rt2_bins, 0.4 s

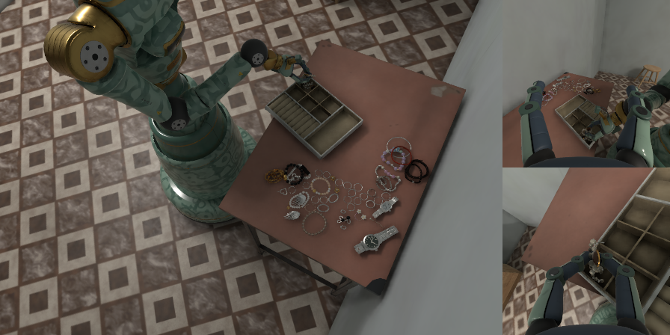R 371 178 50, 66 44 -61, 37 -90 -25, 0, tips 0 1 95, 0 8 95. L 353 237 284, 39 -92 -7, -92 -39 -4, 83, tips 0 50 96, 0 -49 97. Camera 607 -375 822, -28 29 -91, 86 50 -11

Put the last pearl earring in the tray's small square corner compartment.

0 128 128 116 132 117 112 255 128 128 128 128 128 128 128 128 128 128 128 128 0 128 128 128 128 128 128
